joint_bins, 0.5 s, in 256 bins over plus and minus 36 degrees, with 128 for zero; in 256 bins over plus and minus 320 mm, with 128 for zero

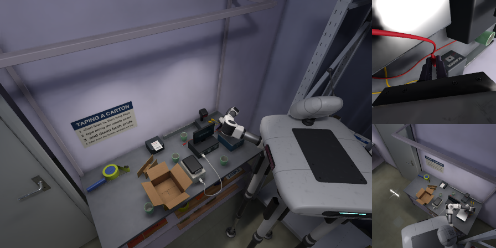R joints -77 104 109 103 110 87 122, 666 369 64, -6 56 -82, -48 71 52, 11. Torso joints 637. Base. Camera -581 551 1253, 73 5 -68, 6 -100 -1

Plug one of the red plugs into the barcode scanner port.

109 125 135 122 140 108 155 0 128 128 128 128
